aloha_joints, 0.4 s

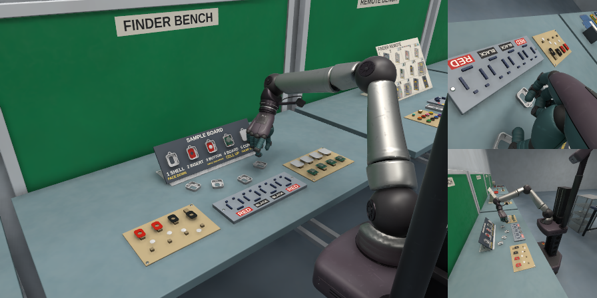R joints 39 47 44 71 3 88 -115, 537 -38 72, 0 0 -100, -40 92 1, 26, tips 16 18 108, 16 75 108, 6 44 74, -10 40 65, -21 39 59. Torso joints 524. Base. Camera -223 682 625, 72 -53 -46, -60 -80 -1
[0.682, 0.826, 0.773, 1.240, 0.044, 1.543, -2.006, 0.27, 0.016, 0.018, 0.108, 0.016, 0.075, 0.108, 0.006, 0.044, 0.074, -0.010, 0.040, 0.065, -0.021, 0.039, 0.059, 0.524, 0.000, 0.000, 0.000]

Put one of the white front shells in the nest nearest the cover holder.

[0.625, 0.958, 0.732, 1.109, -0.013, 1.547, -2.043, 0.29, 0.017, 0.017, 0.106, 0.016, 0.077, 0.107, 0.006, 0.044, 0.074, -0.010, 0.040, 0.066, -0.021, 0.039, 0.059, 0.524, 0.000, 0.000, 0.000]
